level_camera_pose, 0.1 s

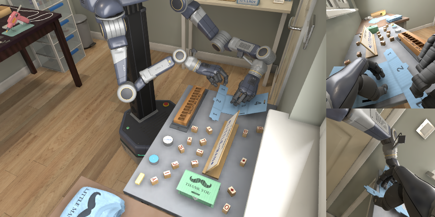R 233 738 936, 46 87 -19, 81 -50 -32, 30, tips 15 24 124, 24 69 125, 6 70 125, -10 40 66, -21 39 60. L 286 763 839, -40 92 4, 33 10 94, 18, tips 18 -31 123, 23 -64 124, 6 -65 123, -10 -40 63, -21 -39 56. Base. Camera 779, -4 69 72, 100 6 0
R558685484546587481581450468030t500500500i500500500m500500500r500500500l500500500 L571691460460592504533510594018t500500500i500500500m500500500r500500500l500500500 B500500500

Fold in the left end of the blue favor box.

R561688487546587482581450469030t500499500i500501500l500500499 L571692460460591505533510594019t498501500i500499500m500501501r500500498l501500499
